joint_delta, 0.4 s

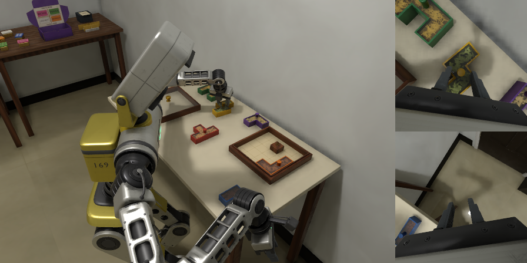R joints 61 75 -53 124 -112 88 56, 430 -330 148, 40 -8 -91, -20 -98 0, 33. L joints -3 74 5 95 -128 83 67, 394 587 56, 19 37 -91, 89 -46 0, 44. Torso joints 341. Base. Camera 208 -778 917, 3 79 -61, 100 -4 -1

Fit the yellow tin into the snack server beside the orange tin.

L511493484487492488495500 B500500500
